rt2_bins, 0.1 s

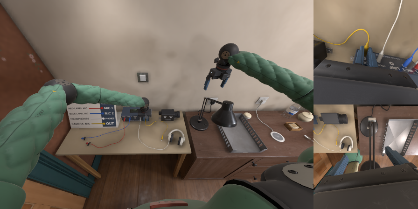R 641 -521 447, 0 0 -100, 0 -100 0, 110. L 784 -77 61, -1 0 -100, 21 98 0, 11. Base. Camera 145 -27 875, 69 -17 -70, -24 -97 0

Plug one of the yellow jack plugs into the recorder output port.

0 128 128 128 128 128 128 0 131 128 128 128 128 128 255 128 128 128
